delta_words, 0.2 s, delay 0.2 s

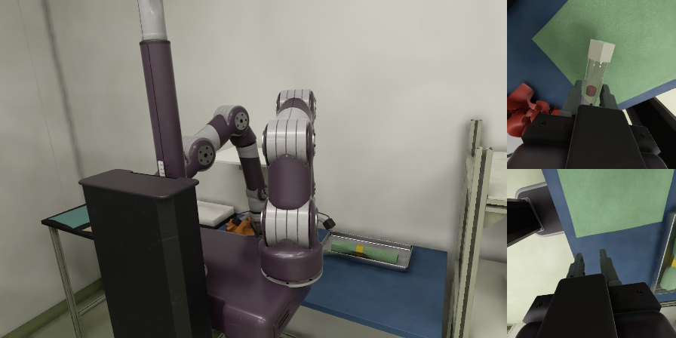R 124 550 928, 0 100 1, 52 -1 85, 31. L -10 607 1083, 0 100 0, 26 0 -97, 36. Base. Camera 1480, -2 27 96, 100 6 0

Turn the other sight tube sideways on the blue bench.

R right 0 L right 32 down 3 near 10 cw 17 close 3 B500500500
